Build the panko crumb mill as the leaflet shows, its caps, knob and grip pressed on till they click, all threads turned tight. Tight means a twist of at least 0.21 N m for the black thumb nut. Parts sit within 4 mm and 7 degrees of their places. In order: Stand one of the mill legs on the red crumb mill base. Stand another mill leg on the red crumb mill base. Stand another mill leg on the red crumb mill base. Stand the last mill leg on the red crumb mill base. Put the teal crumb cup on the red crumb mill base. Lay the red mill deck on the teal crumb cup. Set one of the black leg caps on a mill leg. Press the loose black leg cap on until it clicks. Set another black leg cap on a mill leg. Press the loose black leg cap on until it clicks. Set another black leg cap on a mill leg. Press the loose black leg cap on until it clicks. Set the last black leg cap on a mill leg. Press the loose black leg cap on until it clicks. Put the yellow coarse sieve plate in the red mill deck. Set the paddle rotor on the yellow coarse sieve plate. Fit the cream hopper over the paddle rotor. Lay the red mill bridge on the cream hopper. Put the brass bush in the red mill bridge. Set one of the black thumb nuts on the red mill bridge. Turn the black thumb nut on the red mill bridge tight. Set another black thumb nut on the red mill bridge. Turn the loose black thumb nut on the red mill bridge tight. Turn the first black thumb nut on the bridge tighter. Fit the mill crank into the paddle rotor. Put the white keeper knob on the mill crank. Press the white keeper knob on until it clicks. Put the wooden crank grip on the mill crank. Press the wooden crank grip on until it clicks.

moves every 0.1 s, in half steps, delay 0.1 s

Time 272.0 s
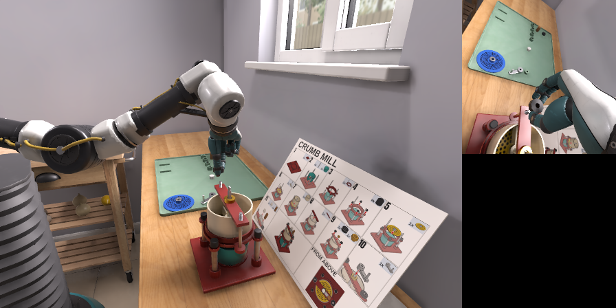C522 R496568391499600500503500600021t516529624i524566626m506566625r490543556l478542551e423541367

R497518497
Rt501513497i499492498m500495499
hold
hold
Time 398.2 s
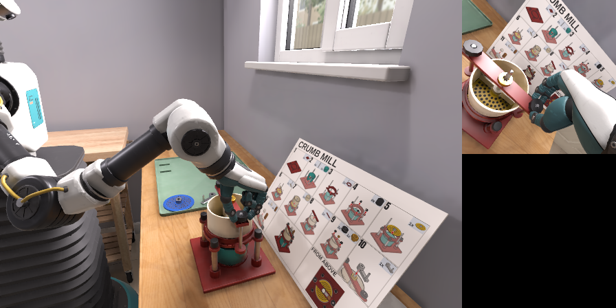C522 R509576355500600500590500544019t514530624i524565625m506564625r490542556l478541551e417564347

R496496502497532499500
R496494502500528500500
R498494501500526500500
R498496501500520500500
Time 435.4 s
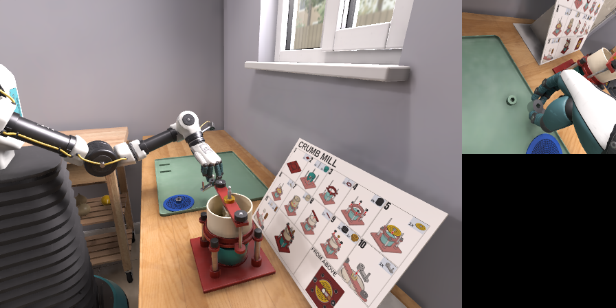C522 R487596445500600500574500433017t515531624i524562625m506563625r490540560l479540554e397574431

R504394472500488500500t501516495i498492498r500501497l500501498
R510406446500478500500t501516495i498491497m500491497l500501498
R515428422500470500500r500501498
R519444410500464500500
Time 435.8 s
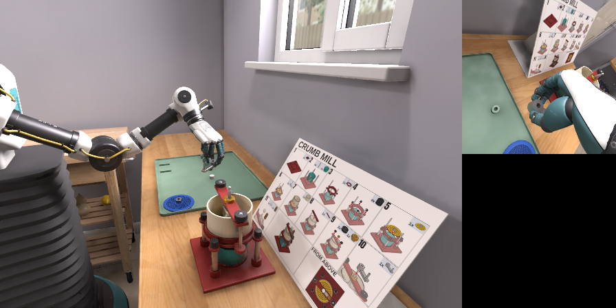C522 R489578435501600500583500444016t514531624i524562625m507563625r490541557l478541552e403571426

R518456404500462500500
R518454404500460500500i499494498m499491496r499502499l500501499
R517454406500460500500
R517454406500462500500
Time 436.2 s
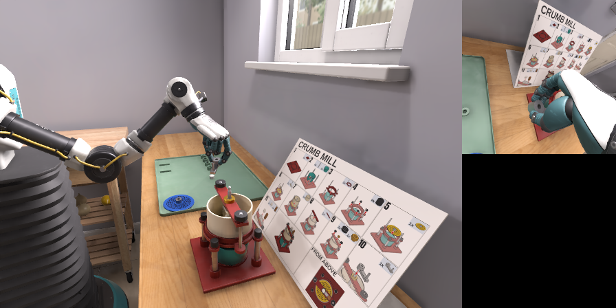C522 R493569415500600501595500470015t514532624i524560625m506563625r490543556l478542551e411572407

R517456406499462498500
R518454404499460498500
R519454405500460500500
R519454405500462500500
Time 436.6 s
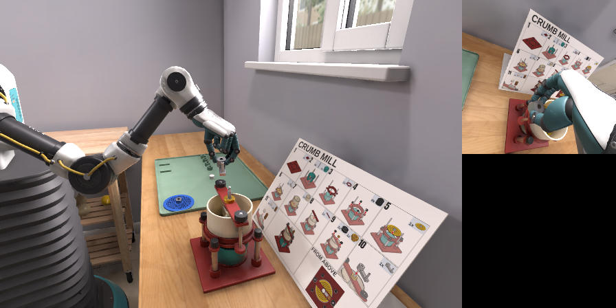C522 R498561395500600500600500497015t514532624i524560625m506563625r490543556l478542551e416567384

R517456406500462500500
R516462409502462499500
R514490425502468499500
R510522446502478499500
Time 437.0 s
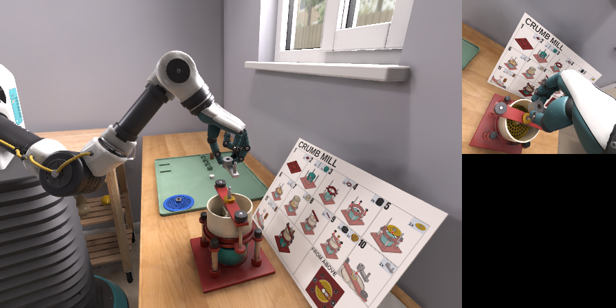C522 R502555377500600500597500523015t514532624i524560625m506563625r490543556l478542551e417557364

R504542472500488500500
R499540492
R496522502
hold
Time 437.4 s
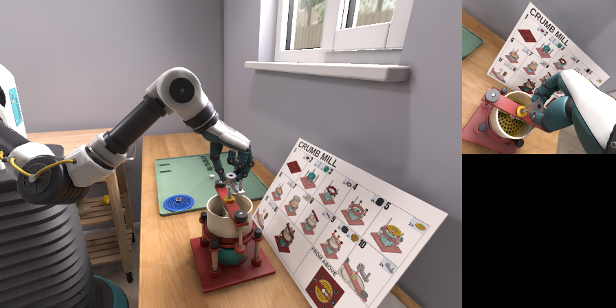C522 R503563373500600500596500528015t514532624i524560625m506563625r490543556l478542551e414558358

R496496502
hold
hold
R494492502499506498500
R493486505497512497500
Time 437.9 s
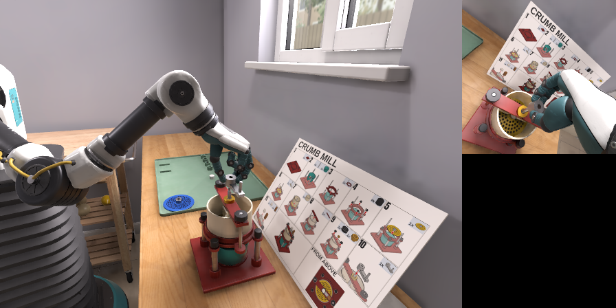C522 R503563373500600500596500528015t514532624i524560625m506563625r490543556l478542551e413559358

R494484507497516497500
R495486509496518500500
R494500507497514499500
R495510504
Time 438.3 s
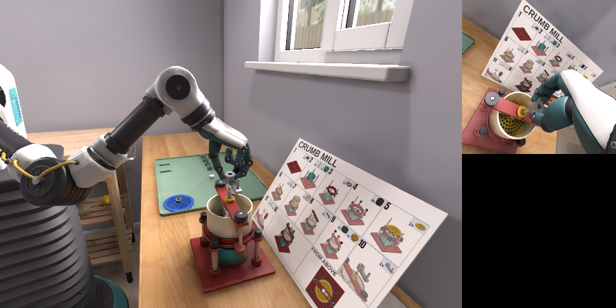C522 R502562374501600498599500517015t514532624i524560625m506563625r490543556l478542551e414561361

R496510500
hold
hold
hold
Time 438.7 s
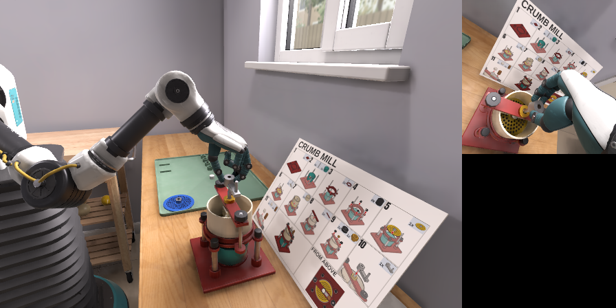C522 R502564374501600498599499515015t514532624i524560625m506563625r490543556l478542551e413562360

R499498503498494501500
R499500503497490499500
R499502503
R496504502
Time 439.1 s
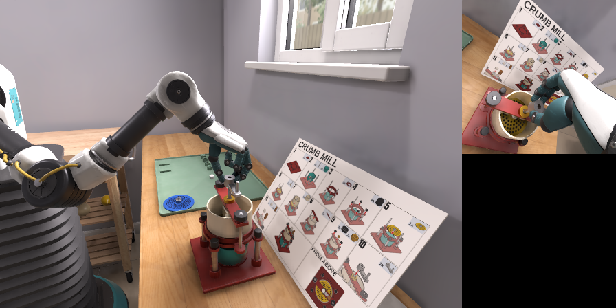C522 R502564374502600497598499519015t514532624i524560625m506563625r490543556l478542551e413562360

R496508502
R496512500
R496512502
R498508501500500500500
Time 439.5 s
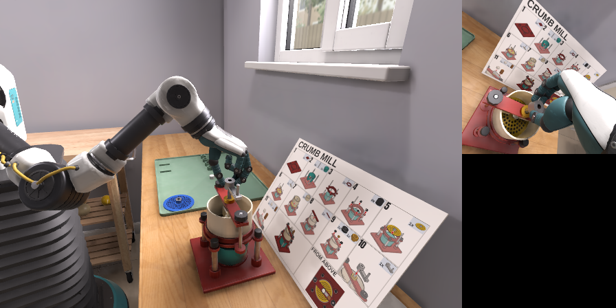C522 R502567374502600497598499519015t514532624i524560625m506563625r490543556l478542551e412563359

R496508502
R496512502
R496512502
R498512501
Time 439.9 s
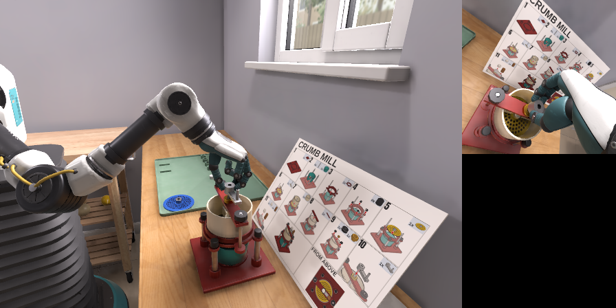C522 R502570375501600497598499519015t514532624i524560625m506563625r490543556l478542551e411564359

R498510501
R496508500
hold
hold
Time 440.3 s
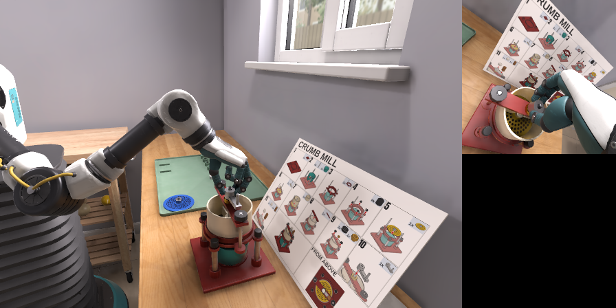C522 R502573374502600497598499519015t514532624i524560625m506563625r490543556l478542551e410565358

hold
hold
Rt500512497i499496499m500493497
Rt500504499i500499500m500498499
Rt500499500i500501500m500501500
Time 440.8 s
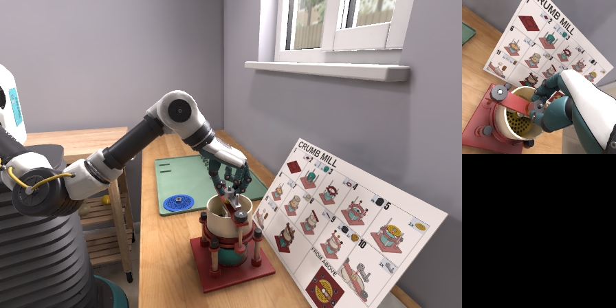C522 R502573374502600497598499519015t514531624i524560625m506564625r490543556l478542551e410565358

Rt500497500i500503500m500503500
Rt500495500i500505500m500505500
Rt501492500i500510500m500508500r500498504l500498504
Ri500508500m500506500r500499504l500499503
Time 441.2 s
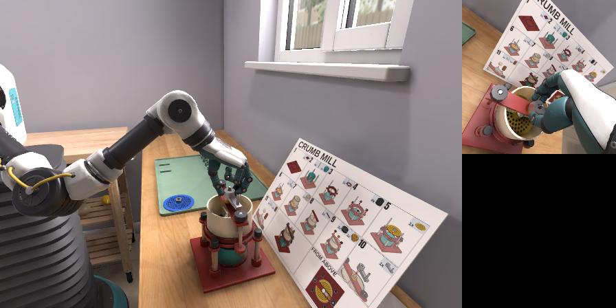C522 R502573374502600497598499519026t514526624i524566625m506569625r490543556l478541551e410565358

Rt501496500m500503500r500498507l501498506
Rr500500504l501499503
R498496501r500500504l500500502
R498492501r500500502l500500502
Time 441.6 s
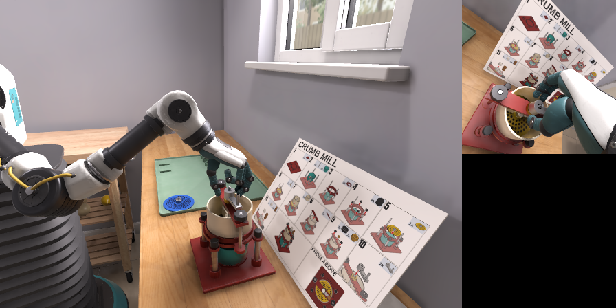C522 R502573374502600497598499519034t515522624i524571625m506572625r490541563l478540556e410565358

R496472502r500500502
R496450506r500500502
R494440526500494500500l501500502
R489448552500488500500r500499501
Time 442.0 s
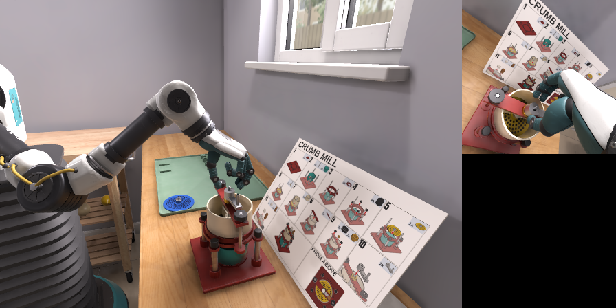C522 R502565376502600497598499521034t515522624i524571625m506572625r490541565l478539558e413562361

R485478582500484500500r500499501
R482510601501480502500
R480528608501478502500
R479530606500478500500
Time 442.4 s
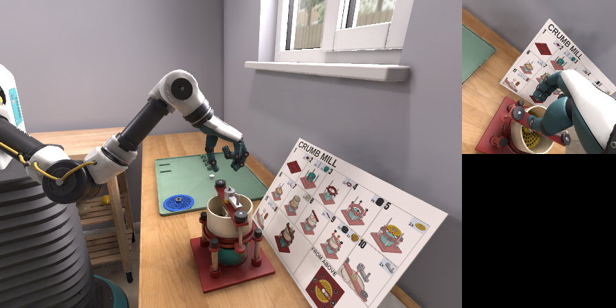C522 R499566395501600497594500534034t515522624i524571625m506572625r490540566l479539559e415566374

R480532608500478500500
R480532608501478502500
R480530608501478502500
R480530608502476499500
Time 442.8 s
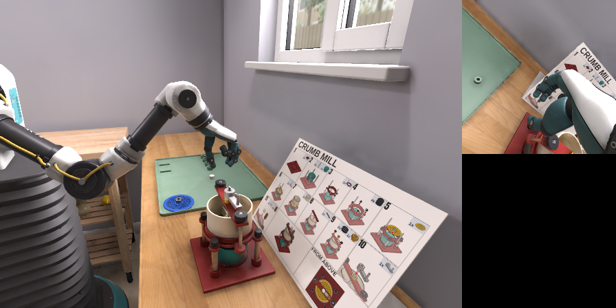C522 R495573417501600498588500548034t515522624i524571625m506572625r490540566l479539559e413572391

R481532610502476499500
R481532610500478500500
R480530608500478500500
R480530608500478500500
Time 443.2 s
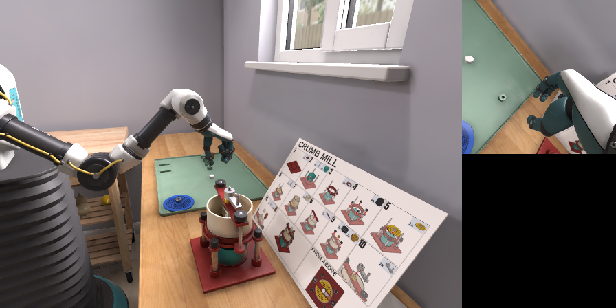C522 R492580440501600498579500562034t515522624i524571625m506572625r490540566l479539559e409574408

R479530606501478502500
R480532608503478501500
R482532607502478499500
R480530608502478499500
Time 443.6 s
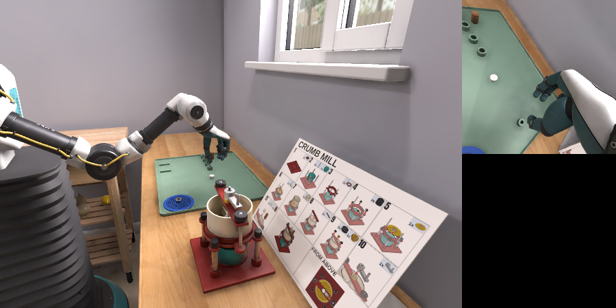C522 R488587462500600499568500574034t515522624i524571625m506572625r490540566l479539559e405572422

R479530606500478500500
R480528604500478500500
R484524587502482499500
R488516566502488499500
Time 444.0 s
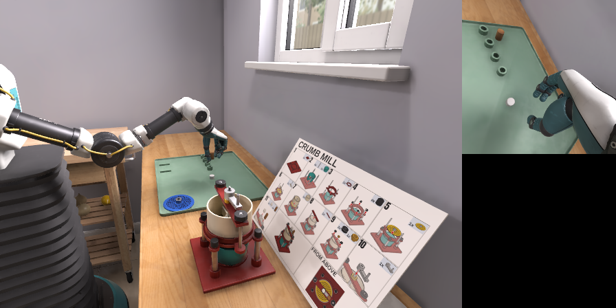C522 R485594483500600499556501583034t515522624i524571625m506572625r490540566l479539559e403566432

R491508534502494499500
hold
hold
R498496501
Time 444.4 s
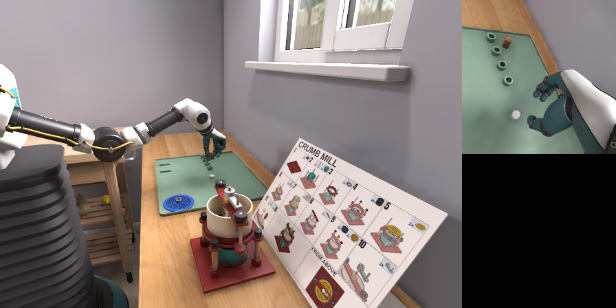C522 R484595487500600500554500584034t515522624i524571625m506572625r490540566l479539559e402565434

hold
R498496501
R496508500500496500500t500502500m500499500
R495530498500488500500t501508499i500497500m500496499r500500498l500500499
R493556499500480500500t500503500i500499500m500498500r500499500l500499500
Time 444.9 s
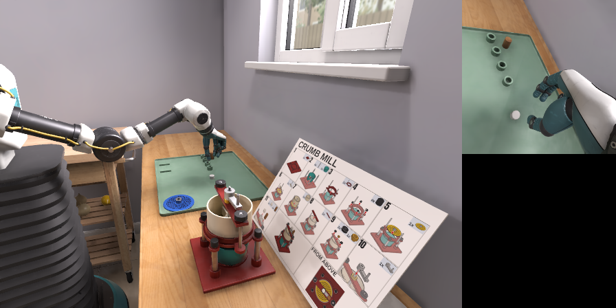C522 R484597487500600500552500586033t515523624i524571625m506571625r490540566l479539559e403565434

R493572499500476500500t500508499i499496500m500495499r500500498l500500498
R492572497500478500500t499496501i500501501m500501501r500500501l500500501
R493558499500486500500i500501500
R494542500
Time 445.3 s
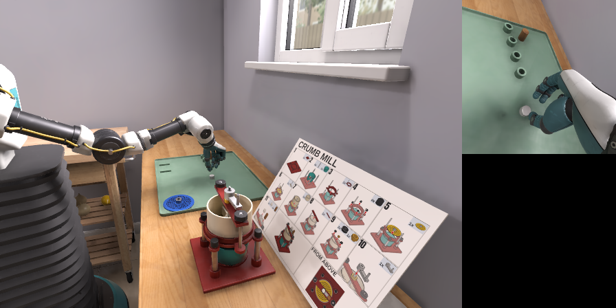C522 R483611486500600500538500592026t515527624i523569626m506568625r490540565l478539559e404566431

R496532500500498500500
R497520499
hold
hold
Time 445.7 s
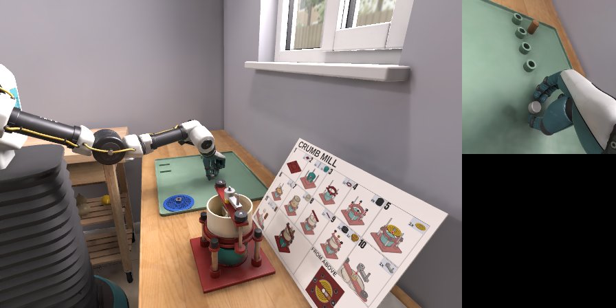C522 R483618486499600500537500593031t515524625i524570625m506570626r490540566l478539560e404566431

hold
hold
Rt500506500i500495501m500493500
R496498500i500489501m500489500
Rt500506500i500490500m500494500
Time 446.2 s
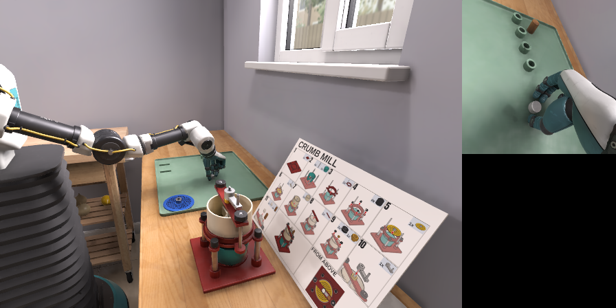C522 R483618486500600500537500593023t515527625i524566626m506565626r490540566l478539560e404566431

Rt500505499i500493499m500494499
Rt500500499m500499499
Rt501505499i500496499m500496499r500500499l501500499
Rt501509498i499495499m500496499r500500497l501500497
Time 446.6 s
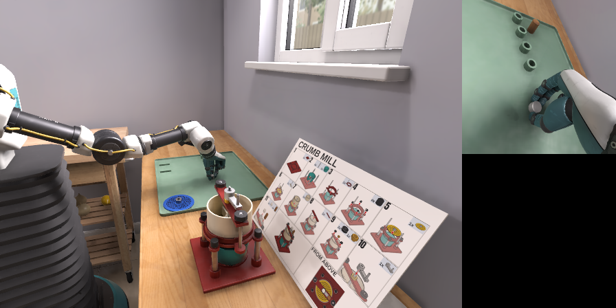C522 R483618486500600500537500593017t514529624i524560625m506561625r490540566l478539560e404566431

Rm500496499
R496492502t501509498i499495499r500500497
R496472502t501507498r500500497l501500498
R497448499l501500498
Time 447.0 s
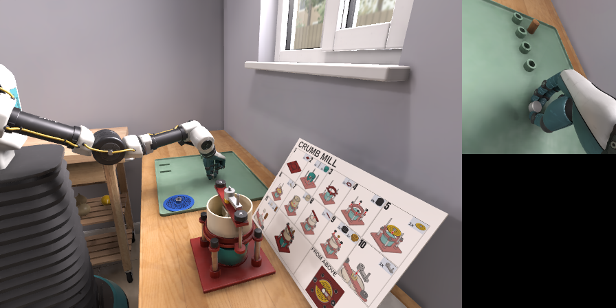C522 R483616487500600500537500593014t515530624i524560626m506560625r490540562l479539557e404566431

R499424487499502498500r500500497l500500498
R502412469499508498500r500500497l500500498
R508420440500516500500
R512438415501522502500t501508498i499495498r500501498l500501498
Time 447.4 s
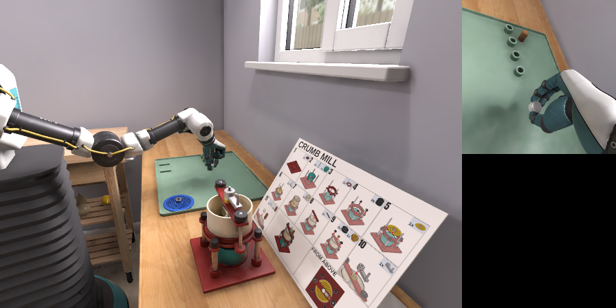C522 R484601480501600500542500591014t515530624i524560626m506560625r490540559l479539554e404568429

R515450401501526502500t501509498i499494498m500496498
R517452400500526500500t501510498r500501498l500501498
R516450398498528501500r500501498
R515452401498526501500l500501499
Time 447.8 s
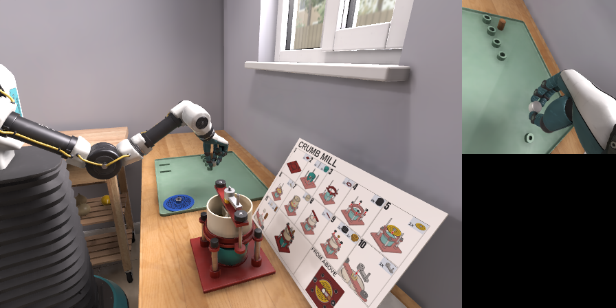C522 R488591459500600500558500581014t515530624i524559626m506559625r490541557l478541552e406574417

R514450399500526500500t501508498r499501499l500501499
R514452399500528500500t501507498i499496498m500497499r499502500
R515452401500528500500
R515452401498526501500i499496499r500501501l501500501
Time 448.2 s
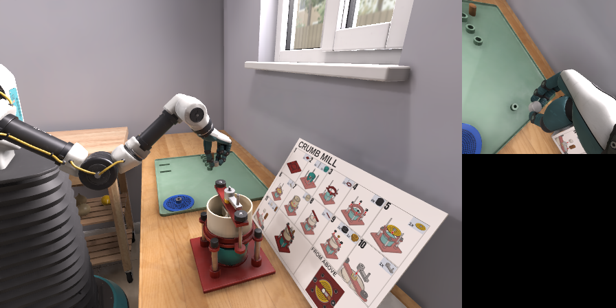C522 R491582438500600500573500568014t515530624i524559625m506559625r490543556l478542551e410575404

R515452401498526501500
R516452398500528500500
R514452399500526500500
R514450399500526500500
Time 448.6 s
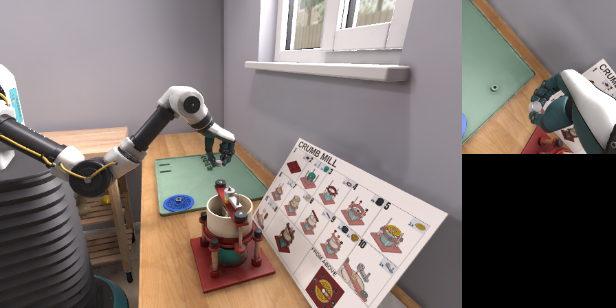C522 R495573417500600500585500553014t515530624i524560626m506559625r490543557l479542552e413571388

R515450401498528501500
R515452401498528501500
R515452401500526500500
R515450401499526498500
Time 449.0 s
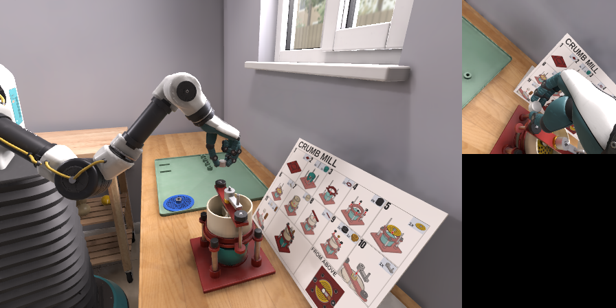C522 R499563396499600500593501536014t515530624i524560626m506559625r490543557l479542552e416565375

R514452399499528498500
R514458403500526500500
R511488422500522500500
R507520445499516498500
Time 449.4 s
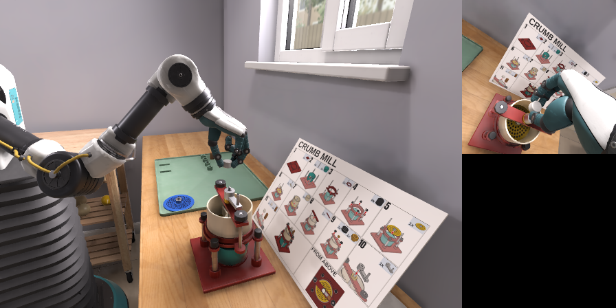C522 R502557377500600500598500518014t515530624i524560626m506559625r490543557l479542552e417558364

R501542471
R498538490
R496524502
hold
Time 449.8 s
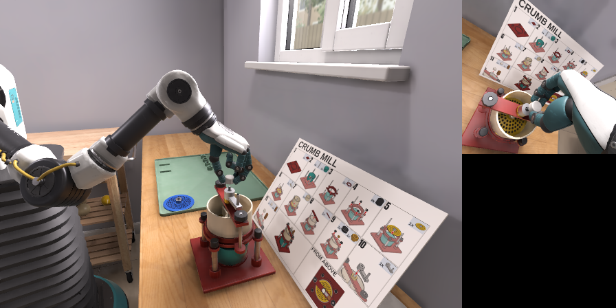C522 R503565373500600500599500515014t515530624i524560626m506559625r490543557l479542552e413561359

hold
hold
R497498503501500502500
R495500504501502502500
R495502504
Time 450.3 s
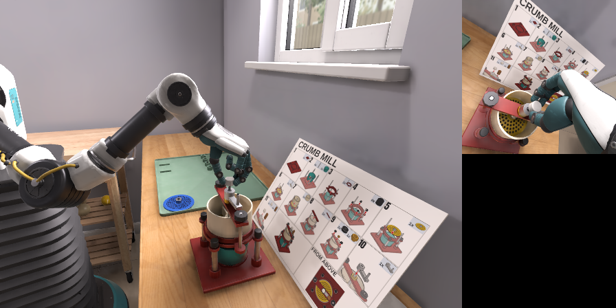C522 R503565373499600500599501515014t515530624i524560626m506559625r490543557l479542552e413561360

R494504502t502507498i499495498m500497499
R496506502
R497508499
R498508501
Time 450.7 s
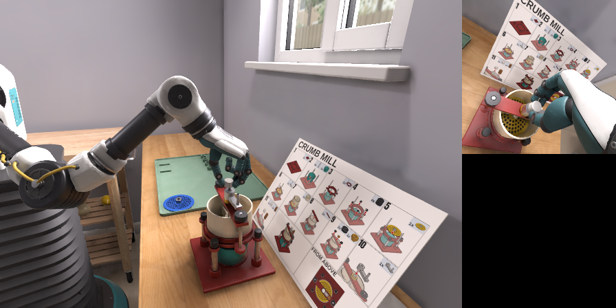C522 R502567374500600500599500514014t515530624i524559625m506559625r490543557l479542552e412562359

R496508502
Rt501509498i499495499
Rt501510498m500497499r500500499l500500499
Ri499494499
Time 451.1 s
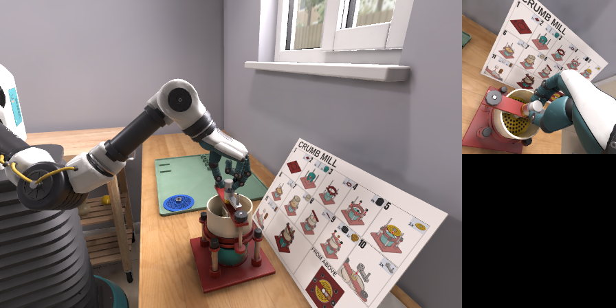C522 R502568374500600500599500514013t516530624i524559625m506559625r490543557l479542552e412562359

hold
Ri498494498r500500499
R497496499
R497484499
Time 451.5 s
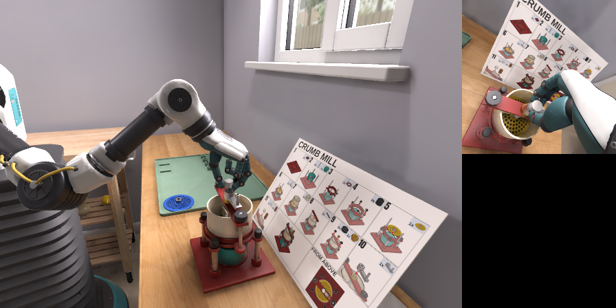C522 R502568374500600500599500514013t516530624i524559626m506559625r490543556l478542551e412562359

R498472501
R496464502
R494470502
hold
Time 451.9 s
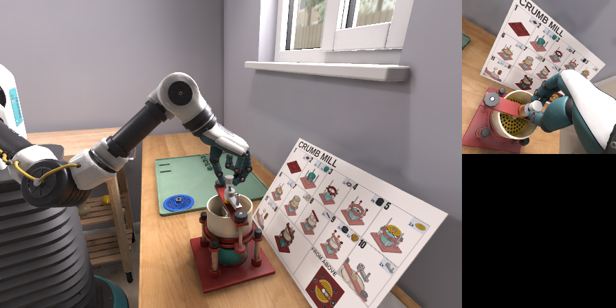C522 R503563373499600500599501514013t516531624i524559626m506559625r490543556l478542551e414560361

hold
R498496501
hold
R498496501502500499500
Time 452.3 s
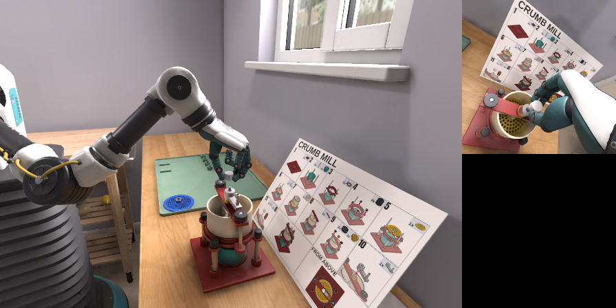C522 R502562373499600500599501514013t516531624i524559626m506559625r490543556l478542551e414560361

R499504498507500501500
R500512496512500502500
R500514496509500501500
R497512499t500510497i499494498
